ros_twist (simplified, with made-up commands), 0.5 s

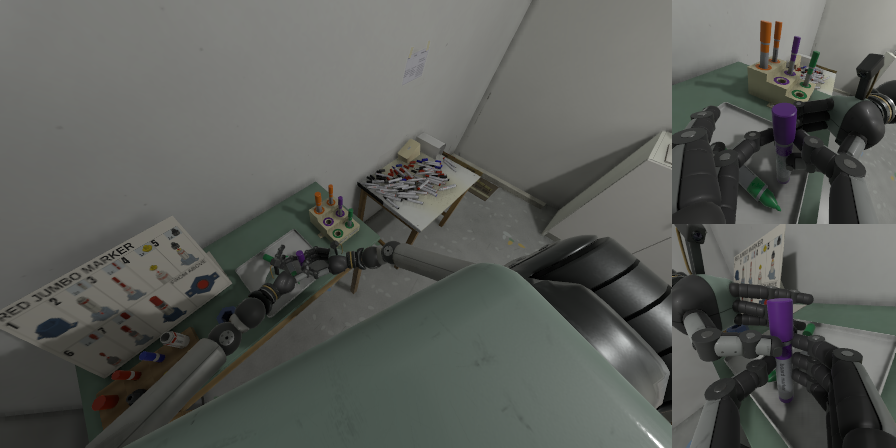R 469 -84 75, 40 90 -17, 89 -42 -17, 15, tips 0 -17 144, 23 16 146, 0 15 146, -23 14 146. L 475 -69 103, 54 -76 -36, -78 -61 10, 16, tips 0 18 144, 23 -78 145, 0 -16 146, -23 -78 145. Base. Camera 118 -32 806, 52 -25 -82, -43 -90 0

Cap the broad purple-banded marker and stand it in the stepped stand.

right_twist: {linear: {x: 0.000, y: 0.000, z: 0.000}, angular: {x: 0.00, y: 0.00, z: 0.00}}
right_gripper: {position: 0.000}
right_thumb: {thumb_x: 0.000, thumb_y: 0.000, thumb_z: 0.000}
right_index: {index_x: 0.000, index_y: 0.000, index_z: 0.000}
right_middle: {middle_x: 0.000, middle_y: 0.000, middle_z: 0.000}
right_ring: {ring_x: 0.000, ring_y: 0.000, ring_z: 0.000}
left_twist: {linear: {x: -0.002, y: 0.002, z: -0.012}, angular: {x: 0.00, y: 0.00, z: 0.00}}
left_gripper: {position: 0.000}
left_thumb: {thumb_x: 0.000, thumb_y: 0.000, thumb_z: 0.000}
left_index: {index_x: 0.000, index_y: 0.000, index_z: 0.000}
left_middle: {middle_x: 0.000, middle_y: 0.000, middle_z: 0.000}
left_ring: {ring_x: 0.000, ring_y: 0.000, ring_z: 0.000}
cmd_vel: {linear: {x: 0.000, y: 0.000}, angular: {z: 0.000}}
